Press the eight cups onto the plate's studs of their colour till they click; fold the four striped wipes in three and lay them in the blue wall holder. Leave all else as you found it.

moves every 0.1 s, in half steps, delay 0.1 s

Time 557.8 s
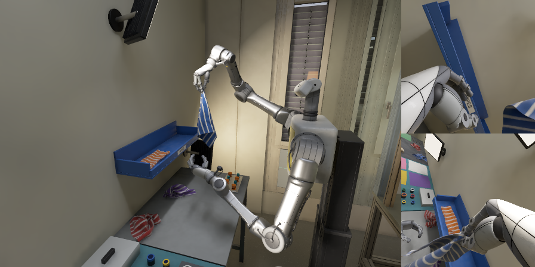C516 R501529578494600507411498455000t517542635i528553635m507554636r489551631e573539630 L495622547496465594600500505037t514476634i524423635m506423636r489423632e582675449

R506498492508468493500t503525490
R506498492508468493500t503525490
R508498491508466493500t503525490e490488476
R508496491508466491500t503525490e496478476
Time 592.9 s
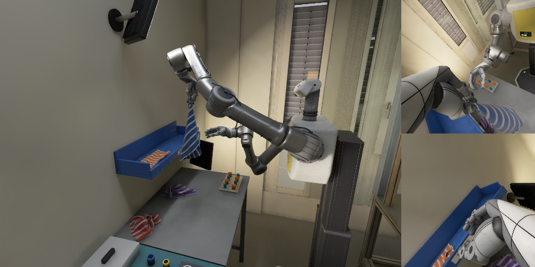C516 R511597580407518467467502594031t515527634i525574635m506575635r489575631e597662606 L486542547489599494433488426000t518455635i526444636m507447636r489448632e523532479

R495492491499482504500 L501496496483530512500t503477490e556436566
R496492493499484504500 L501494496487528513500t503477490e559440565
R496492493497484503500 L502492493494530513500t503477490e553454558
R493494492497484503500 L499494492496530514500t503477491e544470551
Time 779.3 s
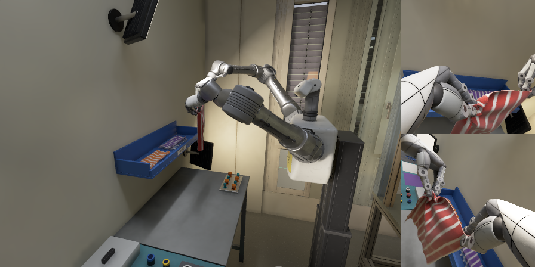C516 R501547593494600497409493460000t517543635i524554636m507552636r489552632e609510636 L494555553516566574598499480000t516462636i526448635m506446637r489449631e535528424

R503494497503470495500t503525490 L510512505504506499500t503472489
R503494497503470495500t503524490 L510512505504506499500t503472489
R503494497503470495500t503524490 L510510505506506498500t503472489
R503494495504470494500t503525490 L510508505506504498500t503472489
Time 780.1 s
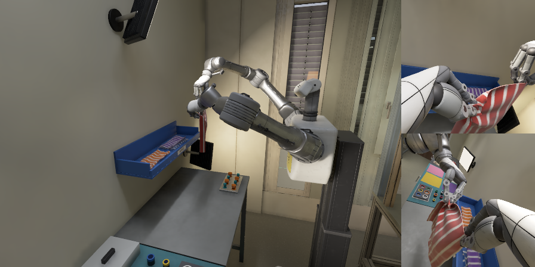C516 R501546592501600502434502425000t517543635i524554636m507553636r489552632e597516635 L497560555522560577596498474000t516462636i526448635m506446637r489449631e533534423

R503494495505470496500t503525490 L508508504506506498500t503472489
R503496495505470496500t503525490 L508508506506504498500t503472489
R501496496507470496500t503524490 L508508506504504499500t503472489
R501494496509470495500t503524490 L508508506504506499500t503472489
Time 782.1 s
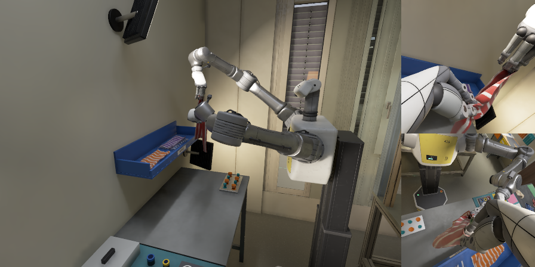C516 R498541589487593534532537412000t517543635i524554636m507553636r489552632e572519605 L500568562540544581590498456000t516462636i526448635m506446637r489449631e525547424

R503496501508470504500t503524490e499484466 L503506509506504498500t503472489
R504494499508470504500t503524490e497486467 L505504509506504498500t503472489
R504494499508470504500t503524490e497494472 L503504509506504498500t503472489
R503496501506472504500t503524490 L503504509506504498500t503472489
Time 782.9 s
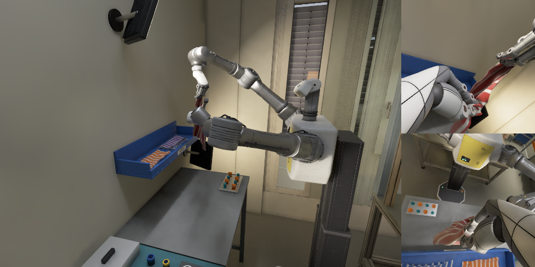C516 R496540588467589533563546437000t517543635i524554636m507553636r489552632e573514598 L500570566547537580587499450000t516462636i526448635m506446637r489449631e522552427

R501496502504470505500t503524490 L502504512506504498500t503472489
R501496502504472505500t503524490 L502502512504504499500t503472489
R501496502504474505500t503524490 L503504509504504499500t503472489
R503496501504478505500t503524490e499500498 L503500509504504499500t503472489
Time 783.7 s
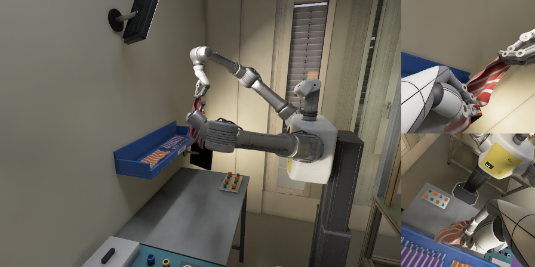C516 R494539588452585523576553463000t517543635i524554636m507553636r489552632e575513602 L499571569552531580584500446000t516462636i526448635m506445637r489449631e520555430

Rt503524490 Lt503472489
Rt503524490 Lt503472489
R504498501t503524490 Lt503472489
Rt503524490 Lt503472489
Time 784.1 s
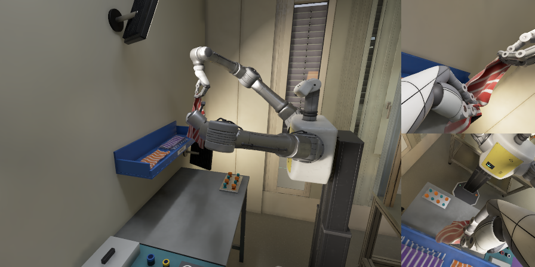C516 R494539588452585523576553463000t517543635i524554636m507553636r489552632e575513602 L499571569552530580584500446000t516462636i526448635m506445637r489449631e520555430

Rt503524490 Lt503472489
Rt503524490 Lt503472489
Rt503524490 Lt503472489
Rt503524490 Lt503472489
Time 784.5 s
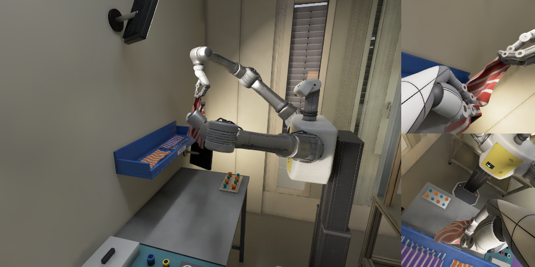C516 R494539588452585523576553463000t517543635i524554636m507553636r489552632e575513601 L499571569552530580584500446000t516462636i526448635m506445637r489449631e520555430

Rt503524490 Lt503472489
Rt503524490 Lt503477492i497508497m500506496r500496501
Rt503524490 Lt500493496i499495500m500494498r500487501
Rt503524490 Lt499507498i501483501m500482500r500482501
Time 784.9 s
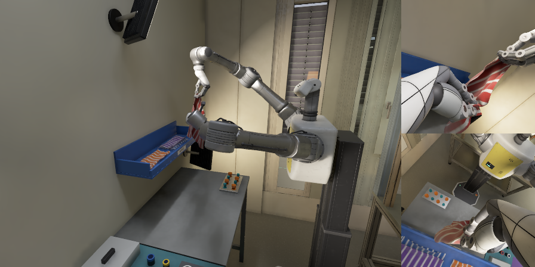C516 R494539588452585523576553463000t517543635i524554636m507553636r489552632e575513601 L499571569552530580584500446000t516462636i525447635m507444637r489446632e520555430

Rt503524490 Lt498511499i501480500m500485499r500482500
Rt503524490 Lt498514500i499480498m500487499r500490499
Rt503524490 Lt499507500i499490499m500495499r500495499
Rt503524490 Lt500502500i499498500r500498500
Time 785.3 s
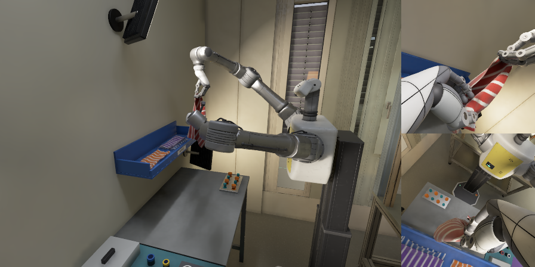C516 R494539588452585523576553463000t517543635i524554636m507553636r489552632e575513601 L499571569552531580584500446030t515473634i525425635m507427635r489427631e520555430

Rt503524490
Rt503524490 Lt500499500
Rt503524490
Rt503524490
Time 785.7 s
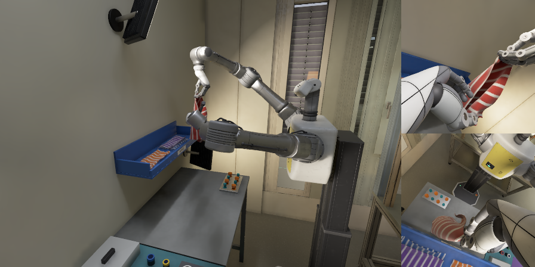C516 R494539588452585523576553463000t517543635i524554636m507553636r489552632e575513601 L499571569552531580584500445031t515473634i525426635m507426635r489426631e520555430

Rt503524490
Rt503524490 L501498497
Rt503524490 L496500489
Rt503524490 L491500480502500499500
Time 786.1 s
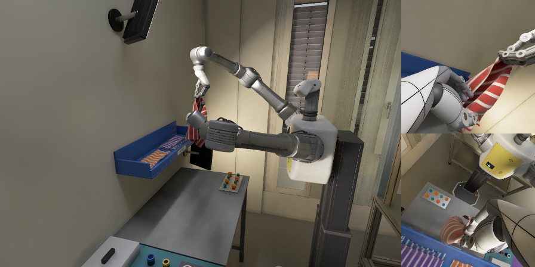C516 R494539588452585523576553463000t517543635i524554636m507553636r489552632e575513601 L499571569552530580584500445030t515472634i525426635m507426635r489426631e520555430

Rt503524490 L487502473503500497500
Rt503524490 L486508471503500497500
Rt503524490 L489514472503500497500
Rt503524490 L493524479505500496500
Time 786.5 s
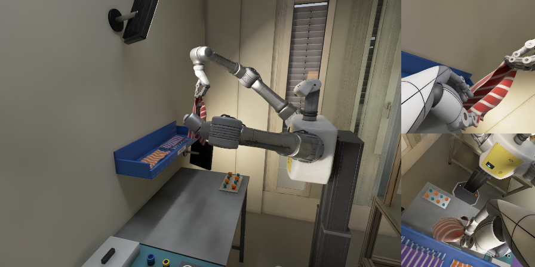C516 R494539588452585523576553463000t517543635i524554636m507553636r489552632e575513601 L495572563552528581584500446030t515472634i525426635m507426635r489426631e522551427

Rt503524490 L495530485505500496500
Rt503524490 L496534489505500496500
Rt503524490 L499530490505500496500
Rt503524490 L502524493
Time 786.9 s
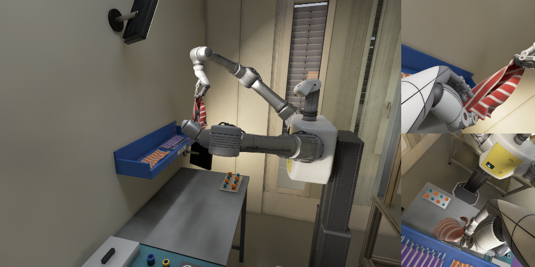C516 R494539588452585523576553463000t517543635i524554636m507553636r489552632e575513601 L493578560553523582584500446030t515472634i525426635m507426635r489426632e522557424

Rt503524490 L503516495504500499500
Rt503524490 L504508499
Rt503524490
Rt503524490
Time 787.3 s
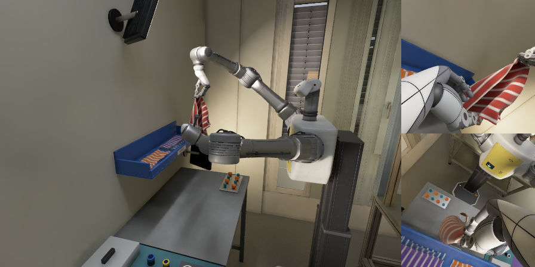C516 R494539588452585523576553463000t517543635i524554636m507553636r489552632e575513601 L493581558553521582584500446030t515472634i525426635m507426635r489426632e522563422

Rt503524490
Rt503524490
Rt503524490
Rt503524490 L505500503
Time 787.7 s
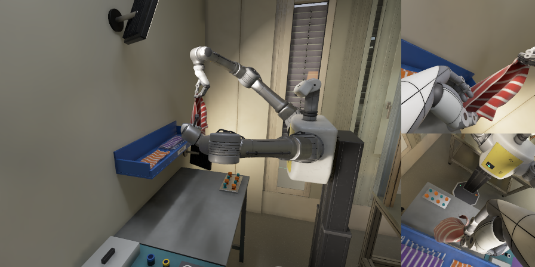C516 R494539588452585523576553463000t517543635i524554636m507553636r489552632e575513601 L493581558553521582584500446030t515472634i525426635m507426635r489426631e522563422

Rt503524490 L506500506
Rt503524490 L507500508
Rt503524490 L506498506
Rt503524490
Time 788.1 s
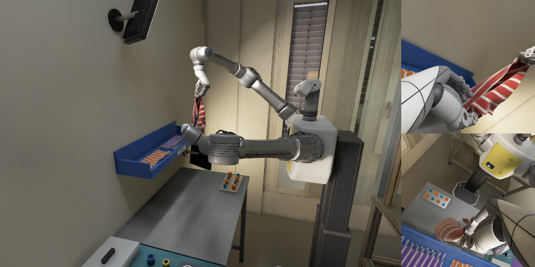C516 R494539588452585523576553463000t517543635i524554636m507553636r489552632e575513601 L493581559553521582584500446030t515472634i525426635m507426635r489426632e521563423

Rt503524490
Rt503524490
Rt503524490
Rt503524490
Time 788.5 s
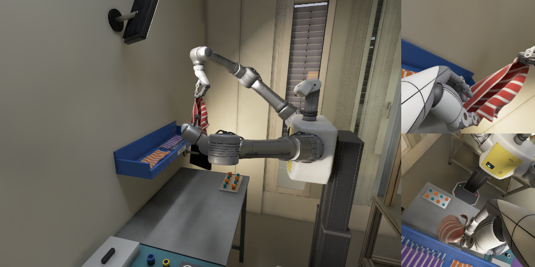C516 R494539588452585523576553463000t517543635i524554636m507553636r489552632e575513601 L493581559553521582584500446030t515472634i525426635m507426635r489426632e521564423

Rt503524490
Rt503524490
Rt503524490
Rt503524490
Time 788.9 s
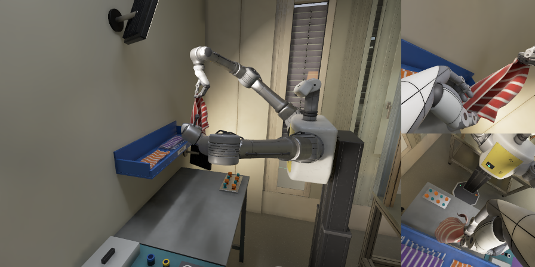C516 R494539588452585523576553463000t517543635i524554636m507553636r489552632e575513601 L493581559553521582584500446030t515472634i525426635m507426635r489426632e521564423

Rt503524490
Rt503524490
Rt503524490
Rt503524490
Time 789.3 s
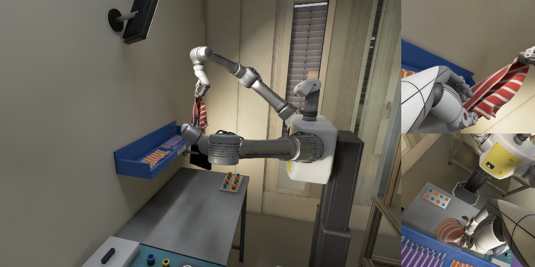C516 R494539588452585523576553463000t517543635i524554636m507553636r489552632e575513601 L493581559553521582584500446030t515472634i525426635m507426635r489426631e521564423

Rt503524490
Rt503524490
Rt503524490
Rt503524490
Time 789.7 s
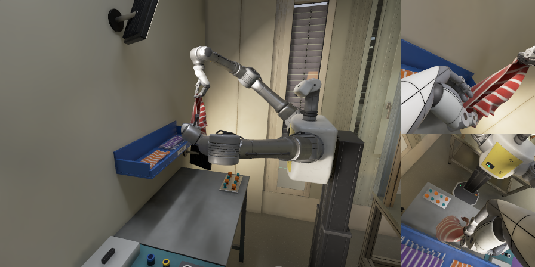C516 R494539588452585523576553463000t517543635i524554636m507553636r489552632e575513601 L493581559553521582584500446030t515472634i525426635m507426635r489426632e521564423

Rt503524490
Rt503524490
Rt503524490
Rt503524490
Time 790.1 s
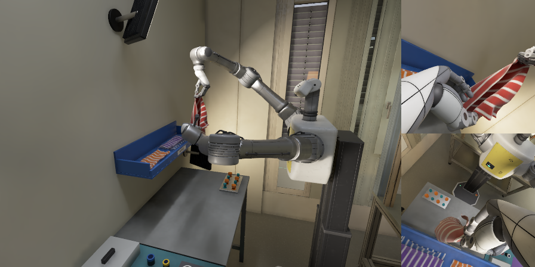C516 R494539588452585523576553463000t517543635i524554636m507553636r489552632e575513601 L493581559553521582584500446030t515472634i525426635m507426635r489426632e521564423

Rt503524490
Rt503524490
Rt503524490
Rt503524490
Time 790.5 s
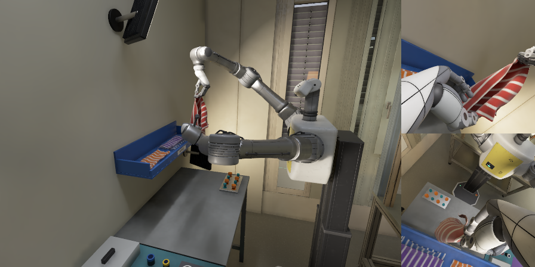C516 R494539588452585523576553463000t517543635i524554636m507553636r489552632e575513601 L493581559553521582584500446030t515472634i525426635m507426635r489426631e521564423

Rt503524490
Rt503524490
Rt503524490
Rt503524490
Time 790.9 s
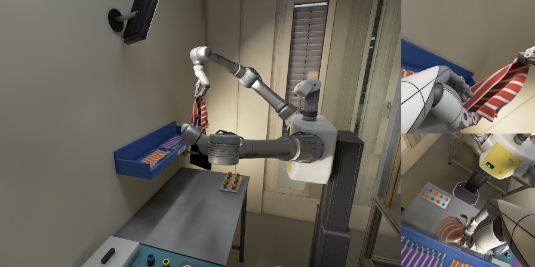C516 R494539588452585523576553463000t517543635i524554636m507553636r489552632e575513601 L493581559553521582584500446030t515472634i525426635m507426635r489426631e521564423

Rt503524490
Rt503524490
Rt503524490
Rt503524490
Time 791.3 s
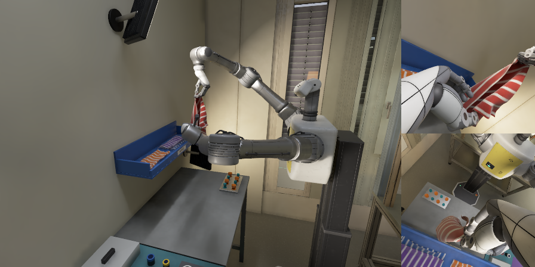C516 R494539588452585523576553463000t517543635i524554636m507553636r489552632e575513601 L493581559553521582584500446030t515472634i525426635m507426635r489426632e521564423

Rt503524490
Rt503524490
Rt503524490
Rt503524490
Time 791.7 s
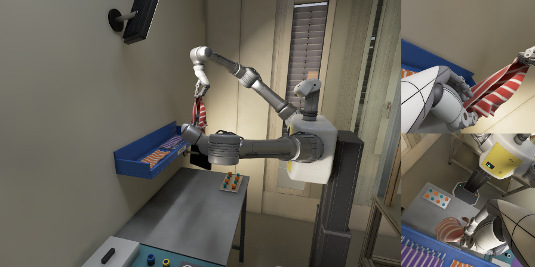C516 R494539588452585523576553463000t517543635i524554636m507553636r489552632e575513601 L493581559553521582584500446030t515472634i525426635m507426635r489426632e521564423

Rt503524490
Rt503524490
Rt503524490
Rt503524490
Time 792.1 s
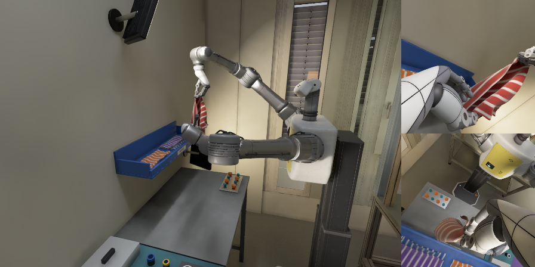C516 R494539588452585523576553463000t517543635i524554636m507553636r489552632e575513601 L493581559553521582584500446030t515472634i525426635m507426635r489426632e521564423

Rt503524490
Rt503524490
Rt503524490
Rt503524490
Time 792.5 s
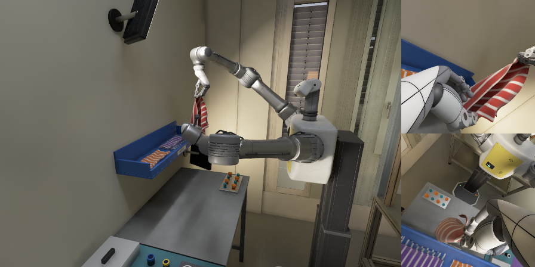C516 R494539588452585523576553463000t517543635i524554636m507553636r489552632e575513601 L493581559553521582584500446030t515472634i525426635m507426635r489426631e521564423

Rt503524490
Rt503524490
Rt503524490
Rt503524490
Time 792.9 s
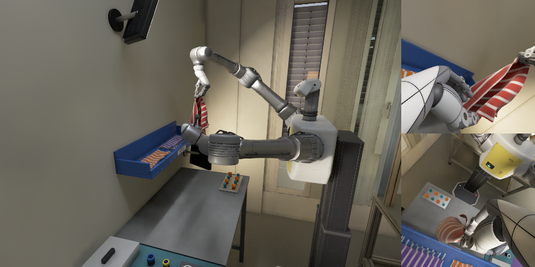C516 R494539588452585523576553463000t517543635i524554636m507553636r489552632e575513601 L493581559553521582584500446030t515472634i525426635m507426635r489426632e521564423

Rt503524490
Rt503524490
Rt503524490
Rt503524490
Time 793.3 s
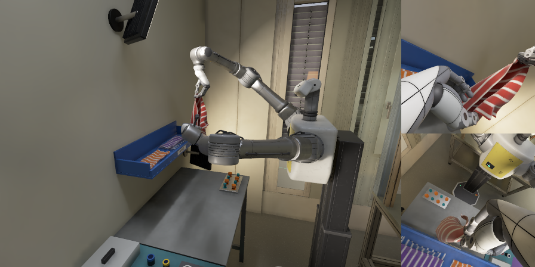C516 R494539588452585523576553463000t517543635i524554636m507553636r489552632e575513601 L493581559553521582584500446030t515472634i525426635m507426635r489426631e521564423

Rt503524490
Rt503524490
Rt503524490
Rt503524490
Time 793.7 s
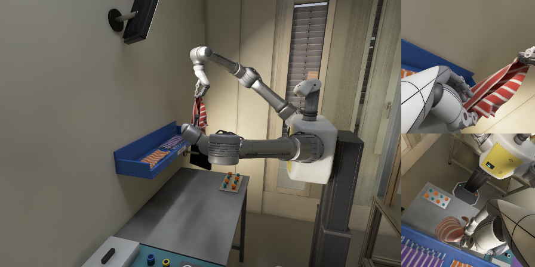C516 R494539588452585523576553463000t517543635i524554636m507553636r489552632e575513601 L493581559553521582584500446030t515472634i525426635m507426635r489426632e521564423

Rt503524490
Rt503524490
Rt503524490
Rt503524490
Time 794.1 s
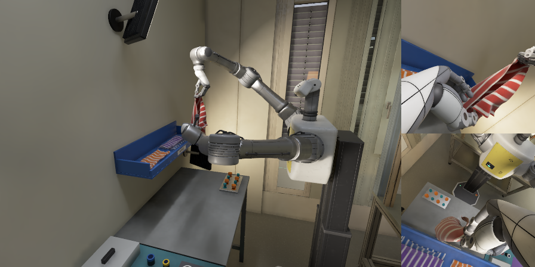C516 R494539588452585523576553463000t517543635i524554636m507553636r489552632e575513601 L493581559553521582584500446030t515472634i525426635m507426635r489426632e521564423

Rt503524490
Rt503524490
Rt503524490
Rt503524490
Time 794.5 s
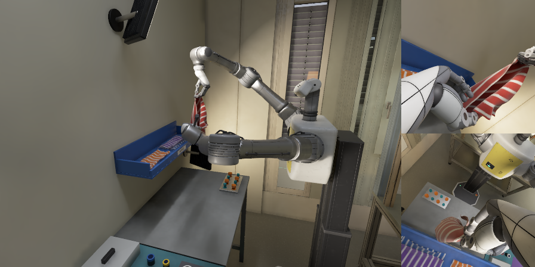C516 R494539588452585523576553463000t517543635i524554636m507553636r489552632e575513601 L493581559553521582584500446030t515472634i525426635m507426635r489426632e521564423

Rt503524490
Rt503524490
Rt503524490
Rt503524490
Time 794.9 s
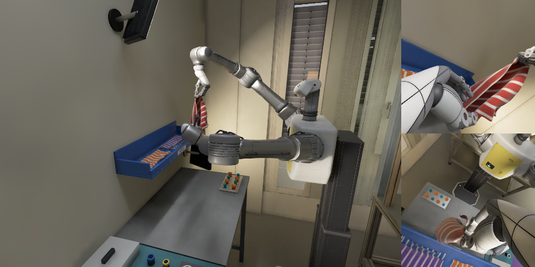C516 R494539588452585523576553463000t517543635i524554636m507553636r489552632e575513601 L493581559553521582584500446030t515472634i525426635m507426635r489426632e521564423

Rt503524490
Rt503524490
Rt503524490
Rt503524490
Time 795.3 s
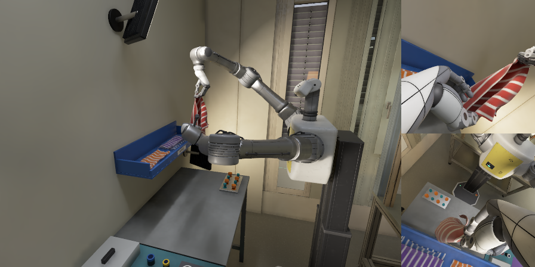C516 R494539588452585523576553463000t517543635i524554636m507553636r489552632e575513601 L493581559553521582584500446030t515472634i525426635m507426635r489426632e521564423

Rt503524490
Rt503524490
Rt503524490
Rt503524490
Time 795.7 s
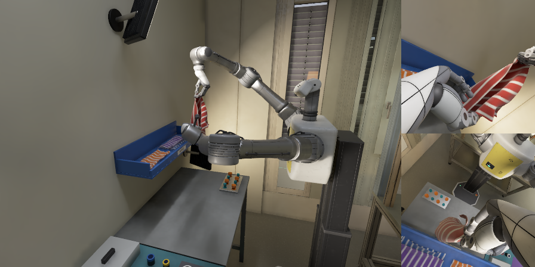C516 R494539588452585523576553463000t517543635i524554636m507553636r489552632e575513601 L493581559553521582584500446030t515472634i525426635m507426635r489426631e521564423

Rt503524490
Rt503524490
Rt503524490
Rt503524490
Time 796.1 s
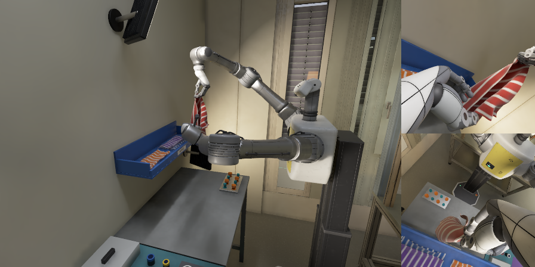C516 R494539588452585523576553463000t517543635i524554636m507553636r489552632e575513601 L493581559553521582584500446030t515472634i525426635m507426635r489426632e521564423

Rt503524490
Rt503524490
Rt503524490
Rt503524490
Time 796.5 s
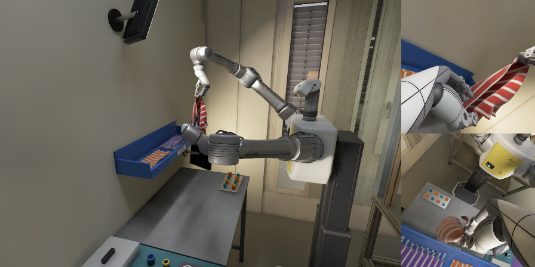C516 R494539588452585523576553463000t517543635i524554636m507553636r489552632e575513601 L493581559553521582584500446030t515472634i525426635m507426635r489426632e521564423

Rt503524490
Rt503524490
Rt503524490
Rt503524490
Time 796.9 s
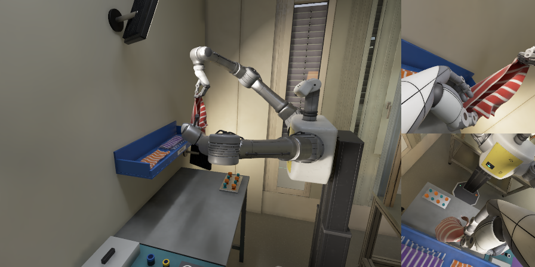C516 R494539588452585523576553463000t517543635i524554636m507553636r489552632e575513601 L493581559553521582584500446030t515472634i525426635m507426635r489426632e521564423

Rt503524490
Rt503524490
Rt503524490
Rt503524490
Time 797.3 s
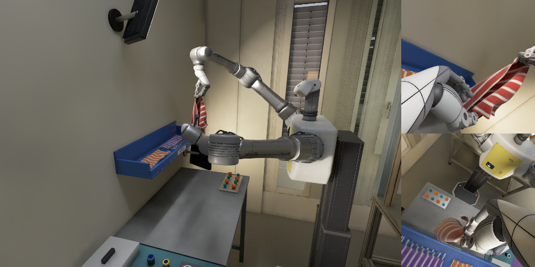C516 R494539588452585523576553463000t517543635i524554636m507553636r489552632e575513601 L493581559553521582584500446030t515472634i525426635m507426635r489426631e521564423

Rt503524490
Rt503524490
Rt503524490
Rt503524490
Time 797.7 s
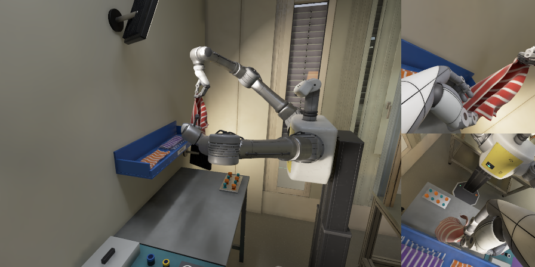C516 R494539588452585523576553463000t517543635i524554636m507553636r489552632e575513601 L493581559553521582584500446030t515472634i525426635m507426635r489426631e521564423

Rt503524490
Rt503524490
Rt503524490
Rt503524490
R504500501500506500500t503524490
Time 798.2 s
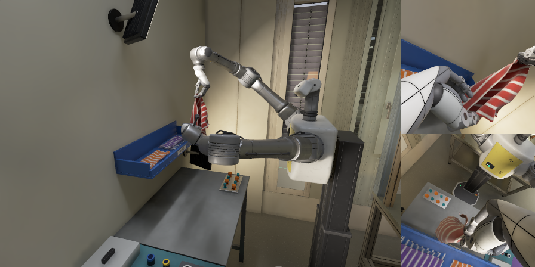C516 R494539588452585523576553463000t517543635i524554636m507553636r489552632e575513601 L493581559553521582584500446030t515472634i525426635m507426635r489426631e521564423

R506498500500512500500t503524490 L505498503500498500500
R508498499500520500500t503524490
R508498499500528500500t503524490 L504500501500496500500
R508500499500532500500t503524490 L505498503
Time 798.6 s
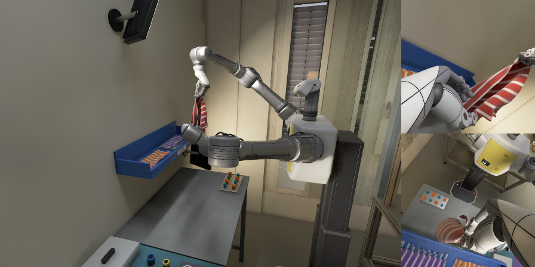C516 R494539588455585528572553455000t517543635i524554636m507553636r489552632e575513601 L493581559552521583584500446030t515472634i525426635m507426635r489426632e521565422

R508500499500534500500t503524490e494500483 L505500503500496500500
R509498501500534500500t503524490e494500483 L505498503502496499500
R509498501498534501500t503524490e492502484 L505500503502496499500
R508500499498532501500t503524490e491504486 L505498503500496500500
